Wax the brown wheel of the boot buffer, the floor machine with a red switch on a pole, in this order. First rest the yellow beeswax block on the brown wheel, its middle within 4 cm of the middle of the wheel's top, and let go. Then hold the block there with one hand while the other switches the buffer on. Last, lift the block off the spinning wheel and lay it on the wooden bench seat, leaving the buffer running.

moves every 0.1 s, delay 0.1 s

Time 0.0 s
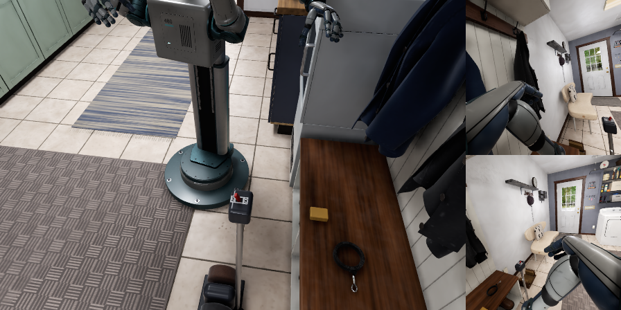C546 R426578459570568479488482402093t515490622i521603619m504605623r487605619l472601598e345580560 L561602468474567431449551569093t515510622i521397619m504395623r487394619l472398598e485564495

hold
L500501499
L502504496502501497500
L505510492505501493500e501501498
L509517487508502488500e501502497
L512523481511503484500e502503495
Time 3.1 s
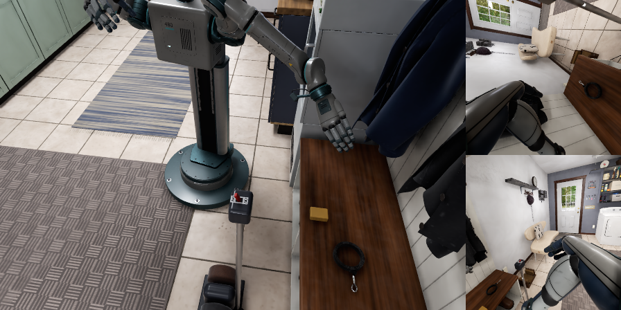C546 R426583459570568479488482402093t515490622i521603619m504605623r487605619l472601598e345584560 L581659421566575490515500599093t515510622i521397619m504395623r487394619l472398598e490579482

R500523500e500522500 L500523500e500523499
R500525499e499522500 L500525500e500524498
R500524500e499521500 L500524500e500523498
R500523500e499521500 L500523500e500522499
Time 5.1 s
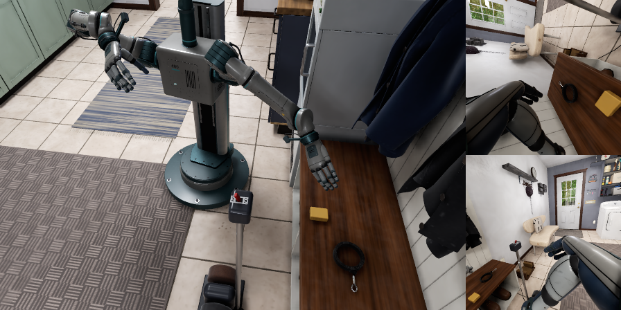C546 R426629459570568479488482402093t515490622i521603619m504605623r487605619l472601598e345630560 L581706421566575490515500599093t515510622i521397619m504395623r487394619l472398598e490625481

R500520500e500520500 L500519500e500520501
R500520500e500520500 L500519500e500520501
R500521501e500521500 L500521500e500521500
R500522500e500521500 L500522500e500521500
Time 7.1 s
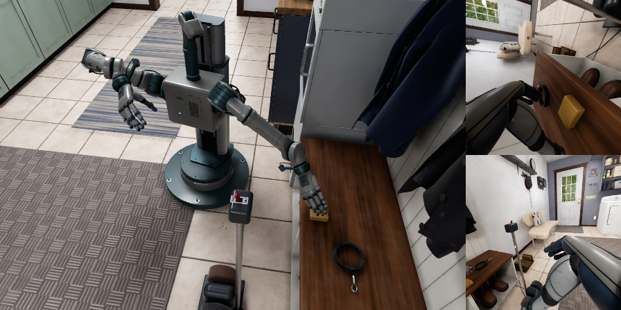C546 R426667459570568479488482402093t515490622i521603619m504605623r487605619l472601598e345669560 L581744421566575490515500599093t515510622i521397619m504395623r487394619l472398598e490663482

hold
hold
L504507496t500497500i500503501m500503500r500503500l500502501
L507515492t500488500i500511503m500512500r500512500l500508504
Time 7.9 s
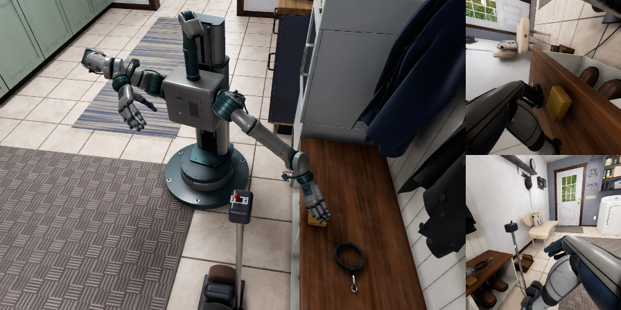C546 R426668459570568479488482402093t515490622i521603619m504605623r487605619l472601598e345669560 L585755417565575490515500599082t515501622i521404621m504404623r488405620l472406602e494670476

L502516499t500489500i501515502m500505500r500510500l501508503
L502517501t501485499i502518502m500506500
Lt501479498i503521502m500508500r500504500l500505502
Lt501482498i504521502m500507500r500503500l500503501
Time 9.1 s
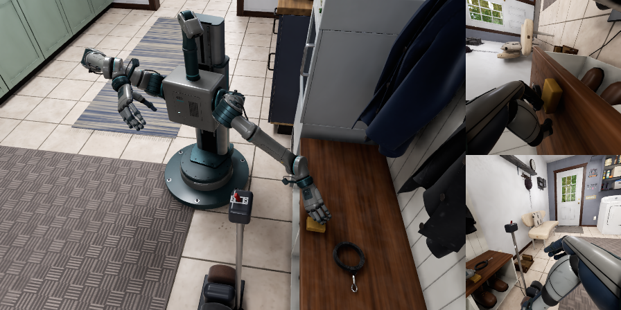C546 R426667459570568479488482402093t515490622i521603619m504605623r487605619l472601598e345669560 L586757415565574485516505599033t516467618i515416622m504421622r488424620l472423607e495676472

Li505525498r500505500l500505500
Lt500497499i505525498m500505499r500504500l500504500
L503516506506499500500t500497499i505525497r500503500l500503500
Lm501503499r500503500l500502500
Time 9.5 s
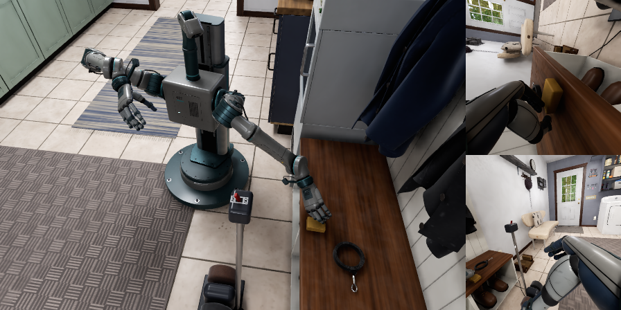C546 R426667459570568479488482402093t515490622i521603619m504605623r487605619l472601598e345669560 L586757415566574485516505599021t517461617i515421623m504428622r488431620l473429608e495676472

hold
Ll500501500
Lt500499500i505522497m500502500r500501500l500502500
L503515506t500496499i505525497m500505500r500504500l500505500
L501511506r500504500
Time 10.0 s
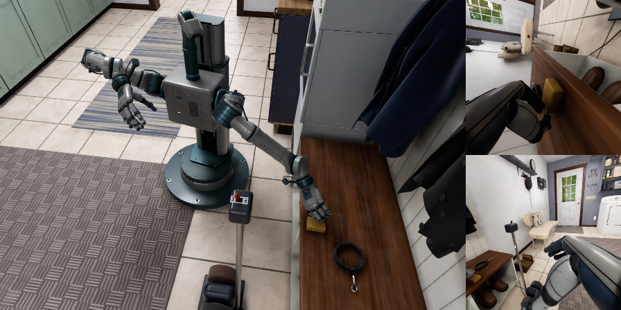C546 R426667459570568479488482402093t515490622i521603619m504605623r487605619l472601598e345669560 L586757415566574486516505599016t517459617i516424623m504431621r488433620l473431608e494676472

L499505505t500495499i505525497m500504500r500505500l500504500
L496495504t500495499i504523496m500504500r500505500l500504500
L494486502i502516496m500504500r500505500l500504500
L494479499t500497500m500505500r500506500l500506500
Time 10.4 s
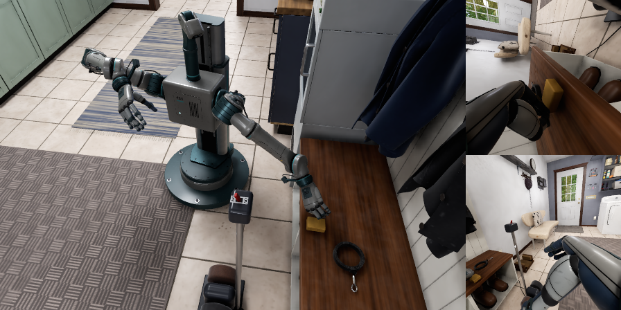C546 R426668459570568479488482402093t515490622i521603619m504605623r487605619l472601598e345670560 L585755416566575489515501599000t517455616i521446621m504437621r488440620l473438608e494673474

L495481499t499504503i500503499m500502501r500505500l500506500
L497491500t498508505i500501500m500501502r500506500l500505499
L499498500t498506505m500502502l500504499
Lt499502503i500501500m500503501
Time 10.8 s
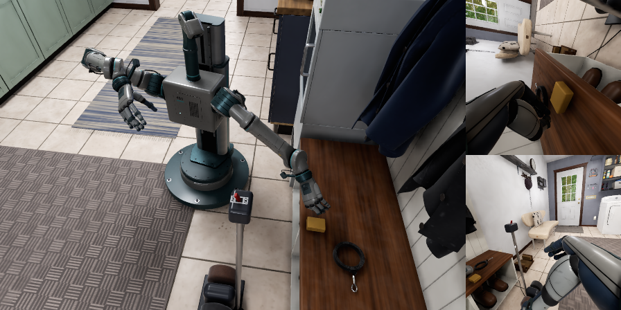C546 R426668459570568479488482402093t515490622i521603619m504605623r487605619l472601598e345669560 L583749416566575490515500599002t515461620i521447621m504440623r488447620l473444607e493667478

Lt500497501m500505500l500500501
L500500499t500505500i500490502m500496500r500490500l500491501
L499500496t500518500i500479503m500483500r500479500l500479501
L499501491t500530500i500473502m500470500r500467500l500472498
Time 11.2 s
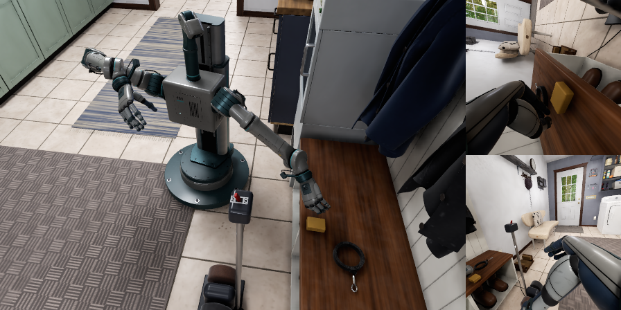C546 R426668459570568479488482402093t515490622i521603619m504605623r487605619l472601598e345669560 L583749415566575490515500599006t515463622i521442622m504441623r488443620l472441608e493667478

L498502487t500531500i500474500m500469499r500467499l500474496
L498502484t500522500i500478498m500479499l499481495
L498501483t500512499r500489499l500489496
L497501485l500494498
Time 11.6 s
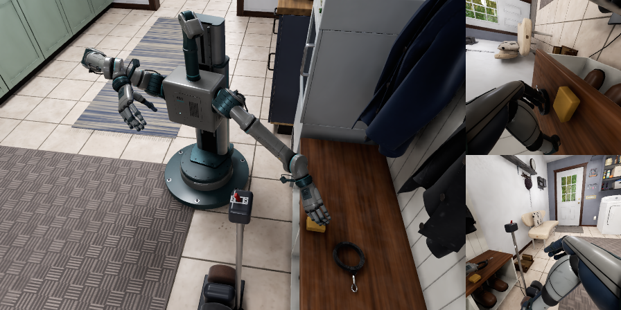C546 R426668459570568479488482402093t515490622i521603619m504605623r487605619l472601598e345669560 L582749409566575490515500599072t515496623i521411622m504408623r488407619l472410604e494668478

L497501488500501500500
L499501492i500499500
L500500495
hold
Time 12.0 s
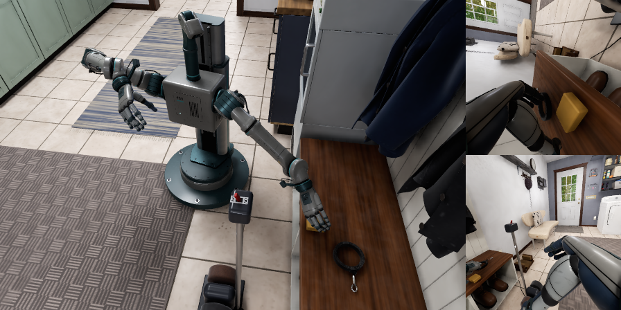C546 R426668459570568479488482402093t515490622i521603619m504605623r487605619l472601598e345669560 L581749405566575490516500599077t515499622i521406622m504406623r487406619l472406603e496669477

hold
Lt500498500i500502500m500502500r500502500l500501500
hold
L499502500
L499509500l500502501
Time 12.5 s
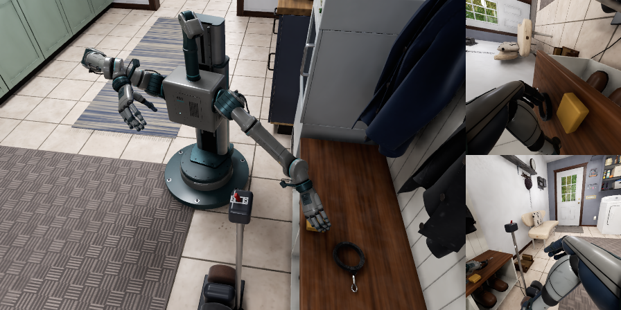C546 R426668459570568479488482402093t515490622i521603619m504605623r487605619l472601598e345669560 L581749404566575489516500599074t515497622i521408622m504408623r488407619l472407603e496669477

L500517500
L501521500
L500521500t500496500i500513501m500505500r500505500
L500516500l500502501
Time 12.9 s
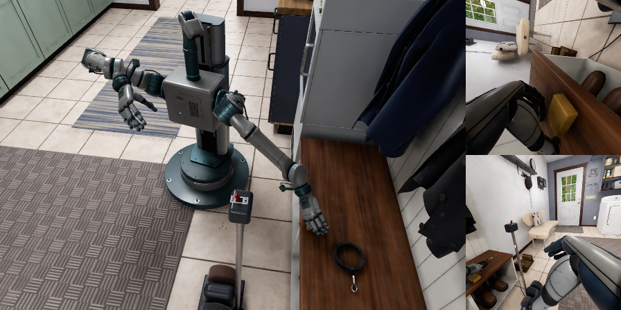C546 R426668459570568479488482402093t515490622i521603619m504605623r487605619l472601598e345669560 L581756405566575490516500599073t515497622i521408622m504408623r488407619l472409604e495674474

L500510500t500496500i500511501m500505500r500505500
L500505500t500497500i500506500m500505500r500505500l500502501
Lt500497500i500506500m500505500r500505500l500504501e498504498
Lt500497500i500505500m500505500r500505500l500504501
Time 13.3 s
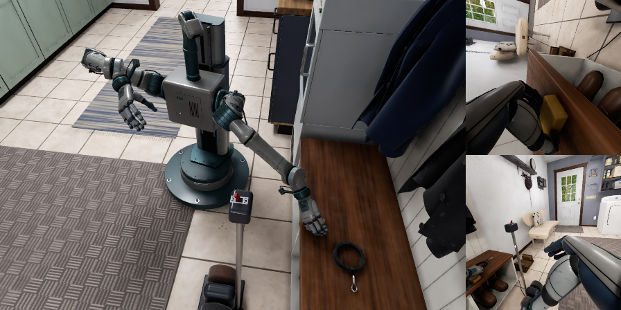C546 R426668459570568479488482402093t515490622i521603619m504605623r487605619l472601598e345669560 L581761405566575490516500599058t515492622i521423623m504415623r488414619l472411604e494678472

Lt500502500i500505500m500505500r500505500l500503501
Li500505500m500505500r500505500l500500501
Li500505500m500505500r500505500
Li500505500m500505500r500505500l500503501
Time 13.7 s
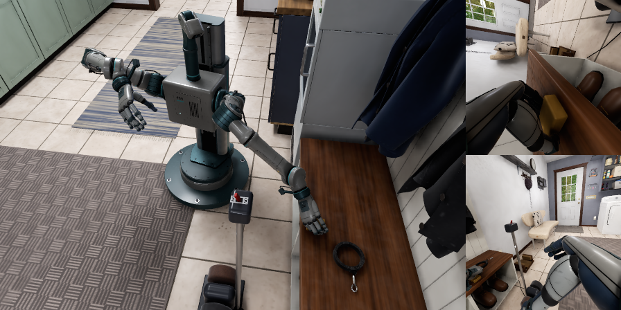C546 R426668459570568479488482402093t515490622i521603619m504605623r487605619l472601598e345669560 L581761404565575489516500599053t515493622i521429623m504421623r488421619l472414605e494678471

Li500505500m500505500r500505500l500504501
Li499500500m500505500r500505500l500505501
Li500499500m500505500r500505500l500504501
Lm500505500r500505500
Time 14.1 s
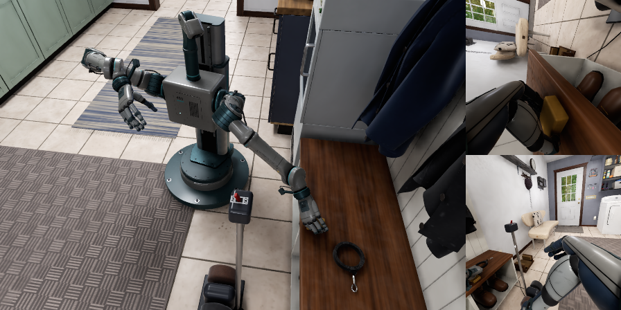C546 R426668459570568479488482402093t515490622i521603619m504605623r487605619l472601598e345669560 L581761404565575489516500599050t515494622i521431623m504427623r488426619l472418606e494678471

L500499500m500505500r500505500
L500495500m500505500r500505500l500504501
L500489500t500498500i500503500m500500499r500506500l500508501
L500481500t500489500i500507499m500501499l500514501
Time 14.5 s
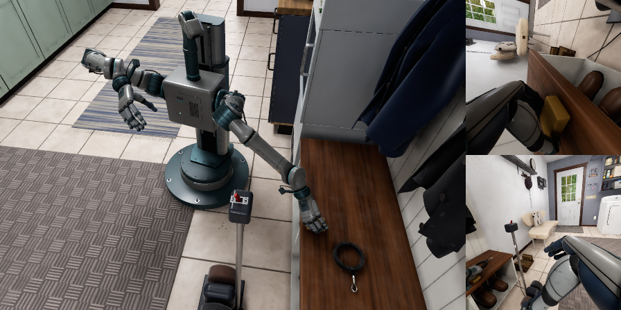C546 R426668459570568479488482402093t515490622i521603619m504605623r487605619l472601598e345669560 L581759405566575490516500599048t516495622i521430623m504432623r488433619l472423607e494678472

L500475500t500480498i499511498m500504498
L500477500t501476497i499513497m500507498
L500482500i499515497
L500491500t500477495i500520496m501513497r500504500l500504500
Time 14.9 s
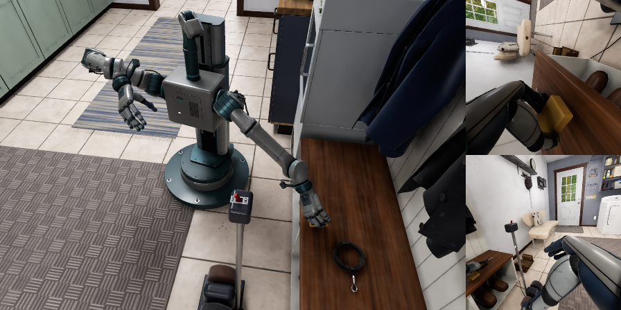C546 R426668459570568479488482402093t515490622i521603619m504605623r487605619l472601598e345669560 L581750404566575489516500599044t516489623i521430623m504430623r488436619l472435608e495670476

L500497500
hold
hold
L490499500501504501500
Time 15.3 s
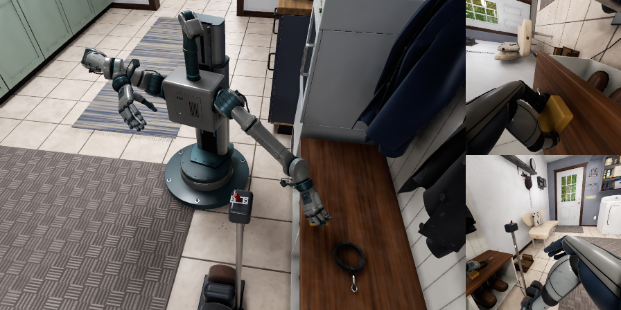C546 R426668459570568479488482402093t515490622i521603619m504605623r487605619l472601598e345669560 L581748404566575489516500599044t516490623i522430624m505430624r488440619l472438608e496668477

L478498500501508501500
L469497499501512502500
L464498499502514502500
L461498499503516502500
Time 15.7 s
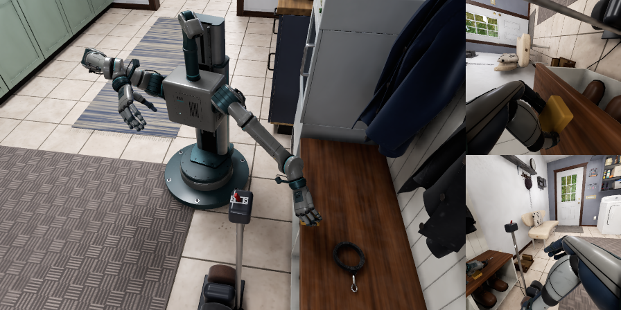C546 R426668459570568479488482402093t515490622i521603619m504605623r487605619l472601598e345669560 L571747404562576482529499596044t516490623i522431624m505430624r488440619l472439608e493665480

L457498498503517503500
L458498498502516503500
L457498497502517503500
L457498496503518503500
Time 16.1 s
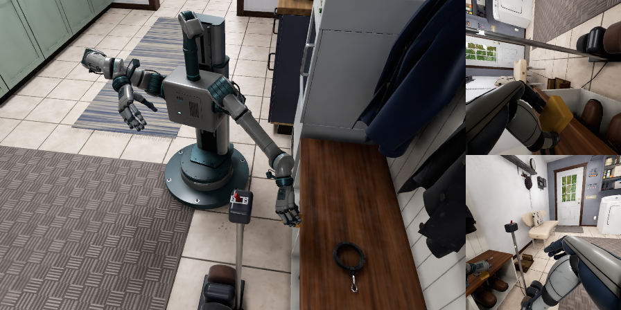C546 R426668459570568479488482402093t515490622i521603619m504605623r487605619l472601598e345669560 L552746403554578470552497585044t516490623i522431624m505430624r488440619l472439608e490660485

L457499495503517503500
L457500494503517503500
L457500494503517503500
L458499493502517503500
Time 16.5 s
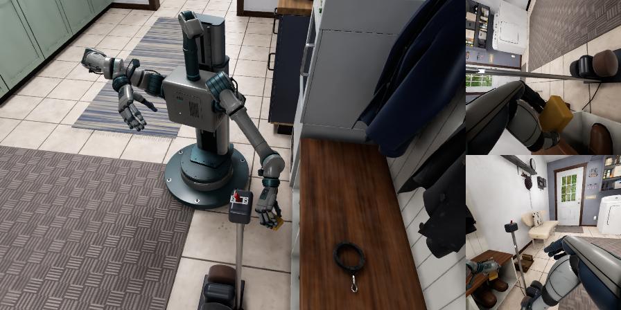C546 R426668459570568479488482402093t515490622i521603619m504605623r487605619l472601598e345669560 L535746401544581461571496571044t516490623i522431624m505430624r488440619l472439608e488657489

L457499493502517503500
L457500492503517503500
L457500491503517503500
L457501490502518503500
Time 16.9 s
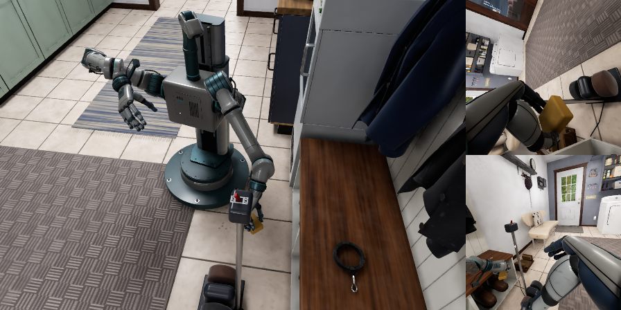C546 R426668459570568479488482402093t515490622i521603619m504605623r487605619l472601598e345669560 L513746397528584454588497548044t516490623i522431624m505430624r488440619l472439608e486657490

L457501490502517503500
L460501491502516502500
L465501491502514502500
L472501492502511502500
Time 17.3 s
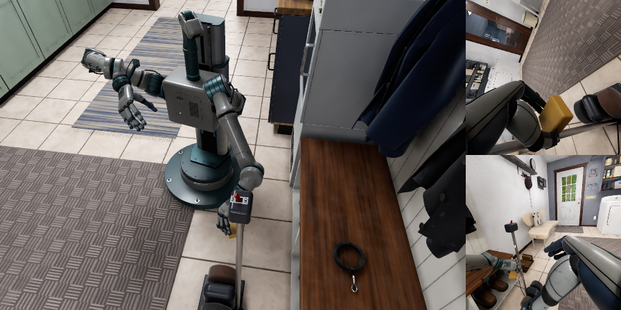C546 R426668459570568479488482402093t515490622i521603619m504605623r487605619l472601598e345669560 L494746393514586451597498524044t516490623i522431624m505430624r488440619l472439608e485659487

L479501494501508502500
L488500497500505501500
hold
hold
